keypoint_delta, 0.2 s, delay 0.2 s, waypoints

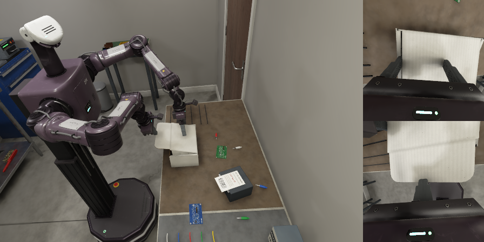R -212 772 802, 19 94 27, 0 28 -96, 0. L -61 816 862, 10 97 -23, 2 -23 -97, 92. Base. Camera 929, -6 66 75, 100 9 0

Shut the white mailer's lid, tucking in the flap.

R502558537500497507500500498 L501511500496498499498501489 B501499500
